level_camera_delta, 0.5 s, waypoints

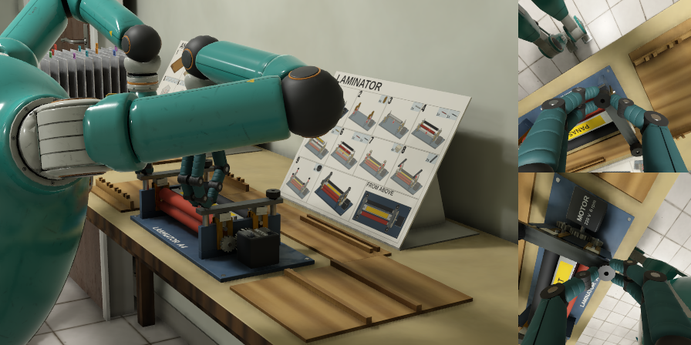R -88 392 1402, 0 100 0, -53 0 -85, 13, tips 0 -16 145, 12 15 146, -12 15 146. L -222 392 1636, 0 100 0, 6 0 100, 13, tips 0 15 145, 12 -15 146, -12 -16 146. Base. Camera 1308, 0 24 97, 100 0 0

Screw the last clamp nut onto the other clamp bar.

R500500497500623500487t500514494i500490497m500489495 L502500499500616499487t500486494i500511496m500513495 B500500500
